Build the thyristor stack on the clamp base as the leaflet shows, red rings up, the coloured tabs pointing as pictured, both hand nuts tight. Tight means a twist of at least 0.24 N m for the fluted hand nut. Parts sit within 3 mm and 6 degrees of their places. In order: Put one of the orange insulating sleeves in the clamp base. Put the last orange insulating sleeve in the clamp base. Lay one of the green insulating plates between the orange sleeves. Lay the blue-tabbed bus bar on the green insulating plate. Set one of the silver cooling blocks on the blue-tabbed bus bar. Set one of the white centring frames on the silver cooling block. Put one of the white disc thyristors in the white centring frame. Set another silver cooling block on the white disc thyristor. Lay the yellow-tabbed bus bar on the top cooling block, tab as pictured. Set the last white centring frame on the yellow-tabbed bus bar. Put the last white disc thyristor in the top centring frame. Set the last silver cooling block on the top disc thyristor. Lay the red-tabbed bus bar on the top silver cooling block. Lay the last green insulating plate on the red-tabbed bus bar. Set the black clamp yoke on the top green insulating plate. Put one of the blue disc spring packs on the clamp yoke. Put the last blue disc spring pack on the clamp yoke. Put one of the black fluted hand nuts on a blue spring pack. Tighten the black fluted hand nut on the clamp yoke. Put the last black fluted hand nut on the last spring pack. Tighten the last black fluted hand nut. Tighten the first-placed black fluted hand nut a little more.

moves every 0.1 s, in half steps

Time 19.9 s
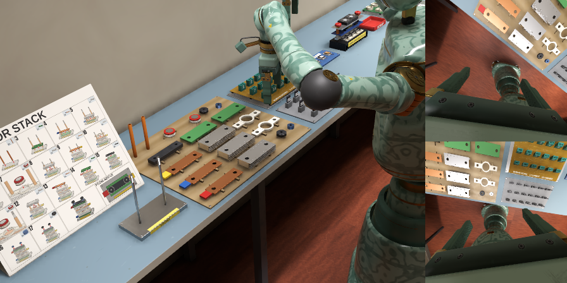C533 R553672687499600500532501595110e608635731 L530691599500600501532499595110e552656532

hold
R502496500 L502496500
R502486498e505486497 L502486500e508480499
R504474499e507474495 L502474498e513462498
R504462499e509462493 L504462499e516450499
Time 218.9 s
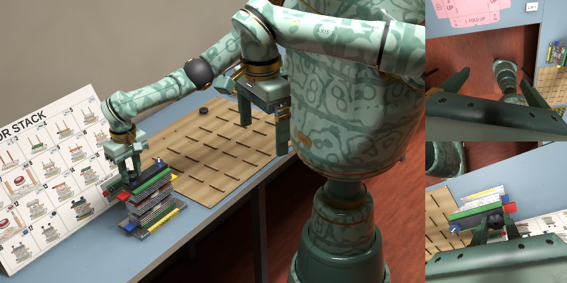C533 R429728557500600500422500437033e478679611 L514642465499600501452499588110e583599445

R499498504501616504500
R501498506501618504500
R501498506501614504500
R501498506501616504500
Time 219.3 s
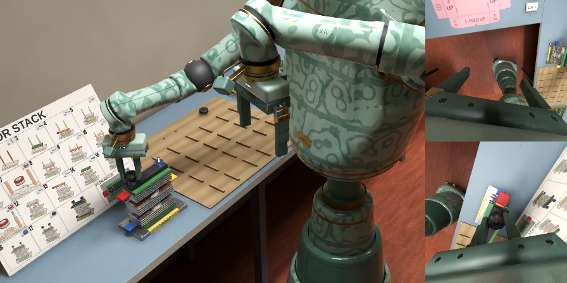C533 R428728557500600500401500517033e479680610 L513642465499600501452499588110e583599445

R503498507501616504500e510512490
R503498507502618502500
R505498507504618503500
R505498505504616503500
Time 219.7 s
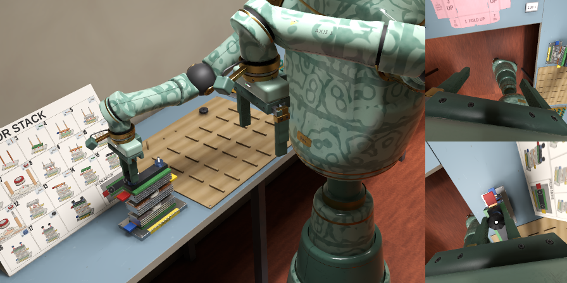C533 R428729557500600500449501586033e480682608 L513642465499600501452499588110e583599445

R505498505504616503500
R505498505504616501500
R508498503502616500500
R508498503502616500500
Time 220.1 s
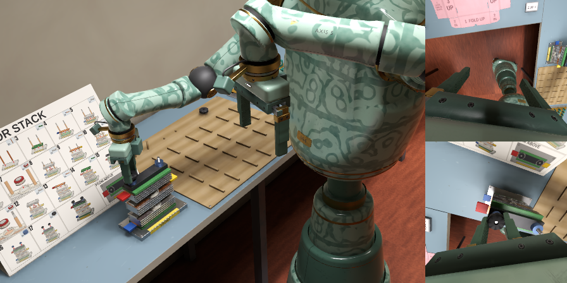C533 R428729558501600500530500595033e482683606 L513642465499600500452499588110e583599445

R506498501502616500500
R506498501502616500500
R506498501500616500500
R506498499500610500500
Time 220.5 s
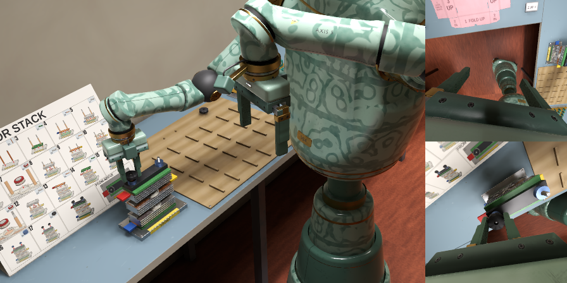C533 R428729558501600500587499549033e484685603 L513642465499600500452499588110e583599445

R504498499500568500500
R504498499500524500500
R504498499500504500500
hold
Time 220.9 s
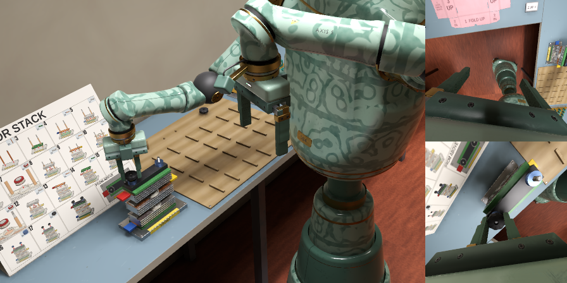C533 R428729558501600500598499520033e485686601 L513642465499600500452499588110e583599445

R504498499500492500515
R504498499500452500500
R502498498502408500500
R500498500502388498500
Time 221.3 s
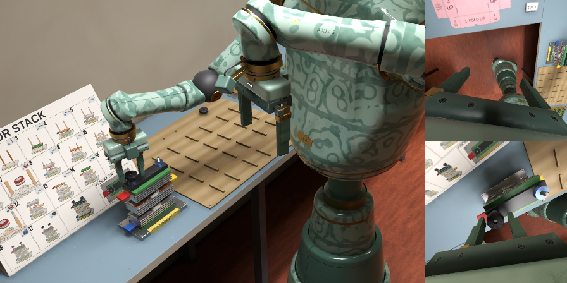C533 R429729558501600501580499560048e484685602 L514642465499600500452499588110e583599445

R500498502500384498500
R500500502500384498500
R500500500500384498500
R502498500500384498500
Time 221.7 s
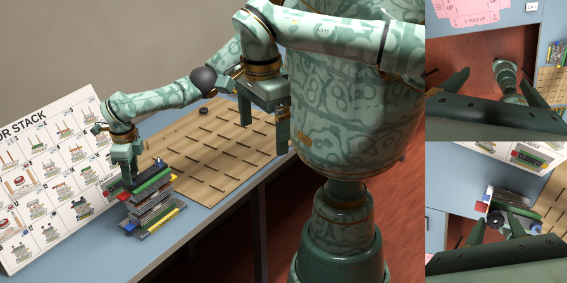C533 R429729558501600501508499600048e482683605 L514642465499600500452499588110e583599445

R500498500500384498500
R500500500500384500500
R502500502500386500500
R502500502500384498500
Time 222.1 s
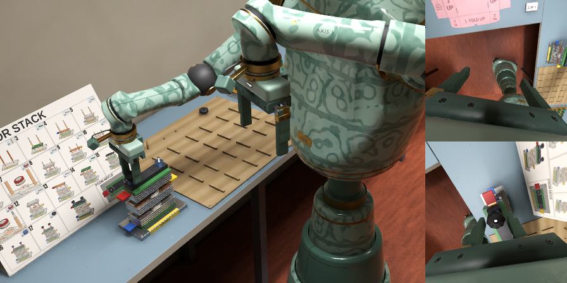C533 R429729558499600501430499572048e481682608 L514642465499600500452499588110e583599445

R500498500500384498500
R500498500500384498500
R500498500500386500500
R500498500500384500500
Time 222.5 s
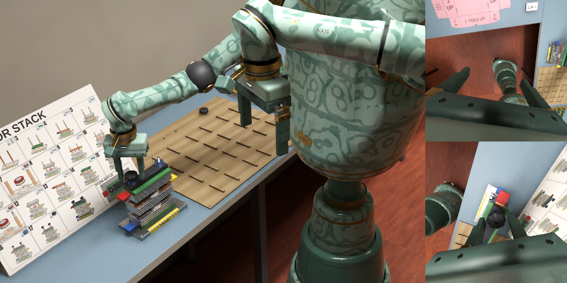C533 R429729558499600500400499495048e479681610 L514642465499600500452499588110e583599445

R500500500500384500500
R500500500500386498500
R502500500500384498500
R502498500500384500500
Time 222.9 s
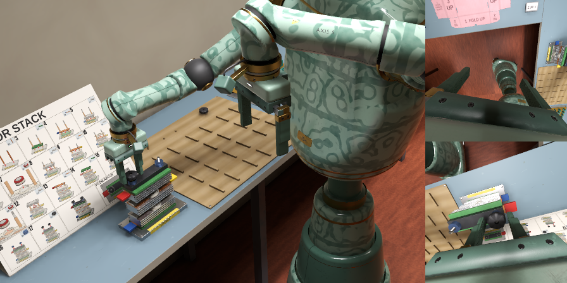C533 R428729558499600500430499429048e478680611 L514642465499600500452499588110e583599445

R502498500500384500500
R500500500500384500500
R500500502500384498500
R500498502500384498500
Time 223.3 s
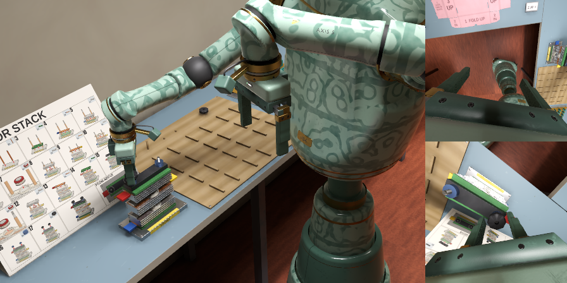C533 R428729558500600499518499402048e477678612 L514642465499600500452499588110e583599445

R502498500500384500500
R502500500500386500500
R502500500500394500500
R500498500500430500500
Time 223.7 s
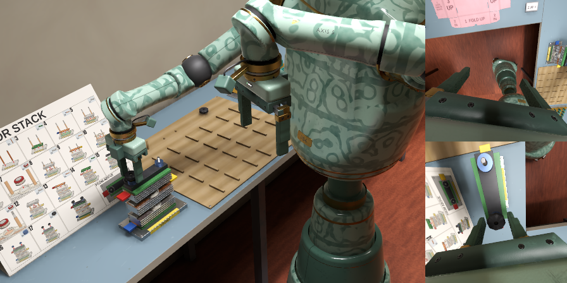C533 R429729558500600499582499443048e477677613 L514642465499600500452499588110e583599445

R500498500500480500460
R500500500500542500460
R500500500500590500464
R500500500500612502500
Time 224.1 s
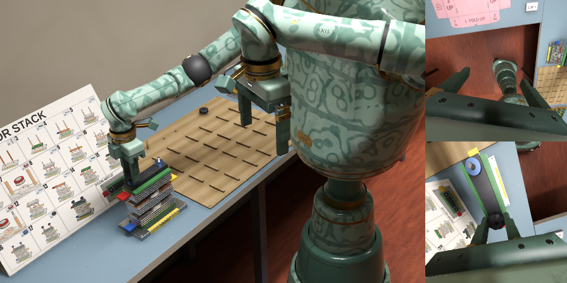C533 R429729558500600499555499416033e477677612 L514642465499600500452499588110e583599445

R500500500500618502500
R500500502500616502500
R500500502500616502500
R500500502500614502500e507510495
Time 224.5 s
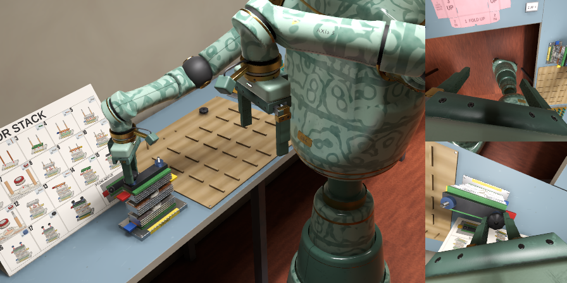C533 R429729557500600499473499404033e477678612 L514642465499600500452499588110e583599445

R500500502500616502500
R499500504499616504500
R499500504499616504500
R499498504501614504500
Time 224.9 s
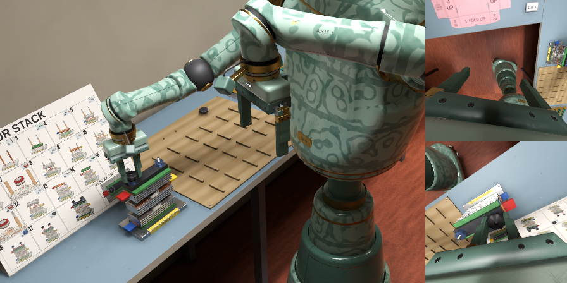C533 R429729557500600500410500456033e478680611 L514642465499600501452499588110e583599445

R499498504501616504500
R501498504501616504500
R501498506501616504500
R501498506501616504500
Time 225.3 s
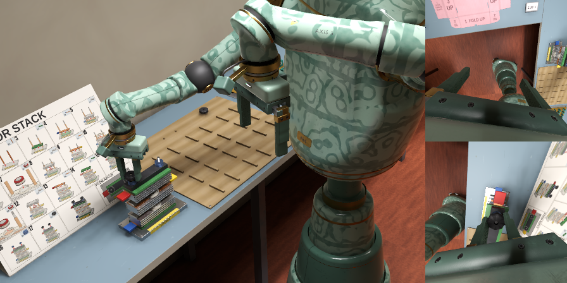C533 R428729557500600500408501538033e479680609 L513642465499600501452499588110e583599445

R503498507504616503500
R503498505504616503500
R503498505504616503500
R505498505504616503500
